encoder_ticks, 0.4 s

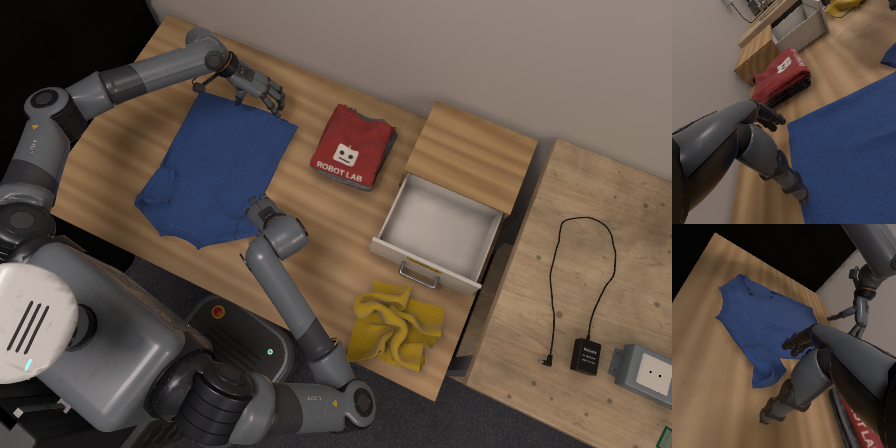R joints 19 44 -45 136 48 -71 0, 393 -16 107, -1 1 -100, 34 94 0, 94, tips 17 -8 123, 29 102 125, 6 102 125, -18 102 121. L joints 55 55 -56 74 103 -57 -48, 657 221 86, -1 0 -100, -40 92 0, 96, tips 17 11 122, 29 -104 124, 6 -105 125, -18 -105 121. Torso joints 632. Base. Camera 221 -353 1196, 25 18 -95, 58 -81 0
2263,2547,1540,3597,2592,1239,2046,94,17,-8,123,29,102,125,6,102,125,-18,102,121,2675,2669,1409,2895,3223,1396,1505,96,17,11,122,29,-104,124,6,-105,125,-18,-105,121,632,0,0,2048

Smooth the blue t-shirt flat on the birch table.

2256,2560,1557,3594,2592,1243,2050,94,17,-8,123,29,103,124,6,103,125,-18,102,121,2706,2629,1392,2911,3172,1414,1597,96,17,11,122,29,-105,124,6,-105,124,-18,-105,121,632,0,0,2048
